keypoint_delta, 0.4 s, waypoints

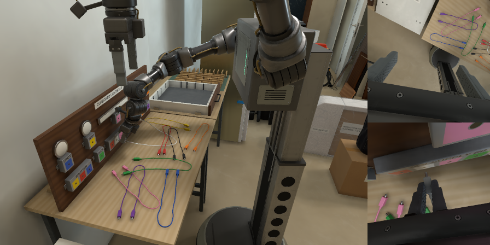R -298 657 1008, -41 91 11, 26 0 97, 12. L -130 171 552, 0 100 0, 2 0 100, 110. Base. Camera 1572, 0 49 87, 100 0 0

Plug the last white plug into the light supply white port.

R479500505504500512497500489 L500500499 B500500500
